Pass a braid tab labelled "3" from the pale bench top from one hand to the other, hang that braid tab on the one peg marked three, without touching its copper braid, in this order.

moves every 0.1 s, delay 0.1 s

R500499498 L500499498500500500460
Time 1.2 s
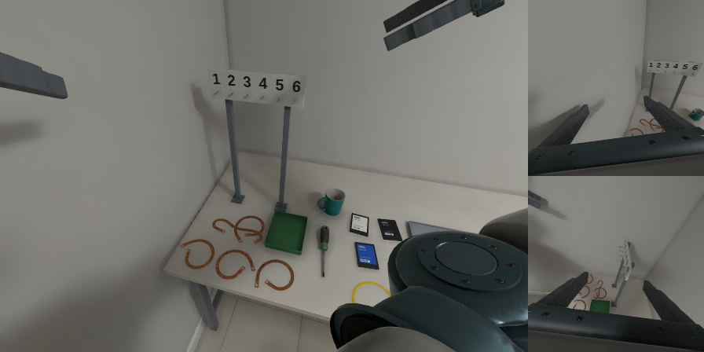C540 R562521390423556531533494594128e644528302 L424524318480548586597500523128e387468196

L502500502500498503460e506496513
L506502508500494507460e515491531
L514503521501488513460e530486562
L523503534503483518460e546486591
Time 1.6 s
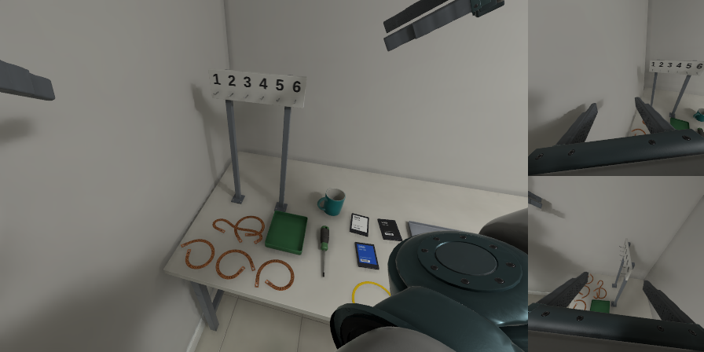C540 R562521390423556531533494594128e644528303 L425524320475547585596504526073e388467199

L533501547509483518488e560490606
L541497557518486515500e570497605
L547494562525494510500
L551494563528503504500
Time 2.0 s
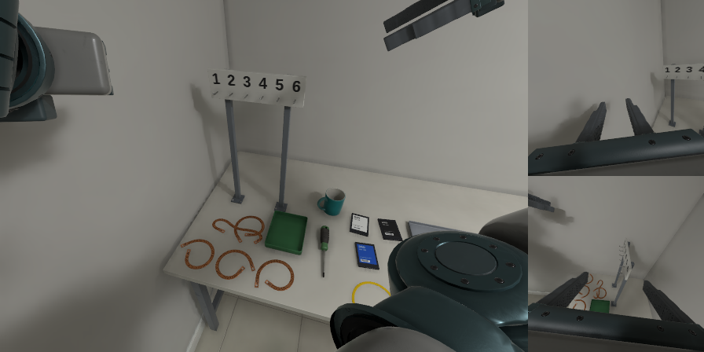C540 R562522390423556531533494594128e643528302 L435525336452531582588518544046e405463230

L555498561527512499500
L557503560523518496500
L560512558518523494500
L563521556512527493500e500541549
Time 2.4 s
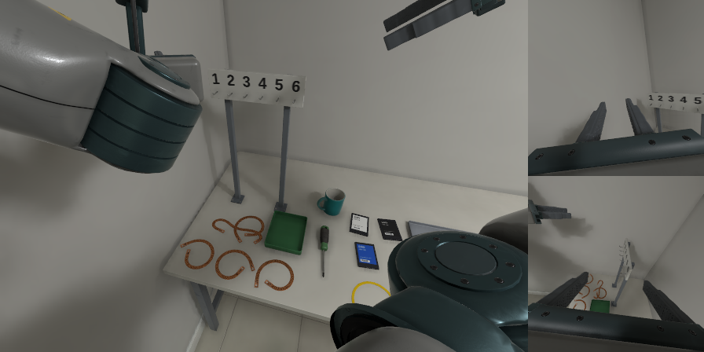C540 R562521389423556531533494594128e643527302 L454524358463506593593505537046e419470255

R500499499 L564531551505530493500e493543542
L564539545499532494500e487544537
L562549537494532496500e483546533
L557557530489532499500e483545529
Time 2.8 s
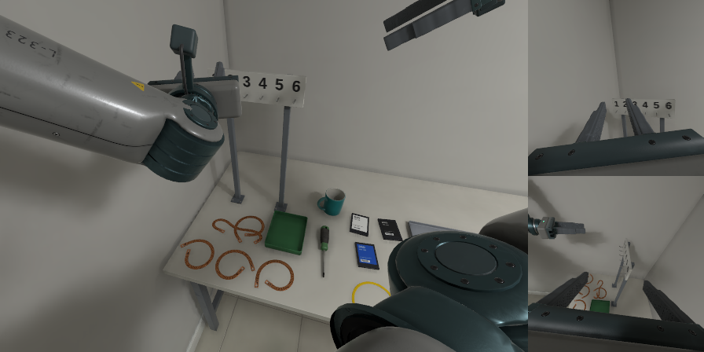C540 R562522389423556531533494594128e643527302 L475535375494502600600496506046e419484269

L553566523486531502500e486543525
L548572517482531505500
L542578512481530507500
L533582509480529510500
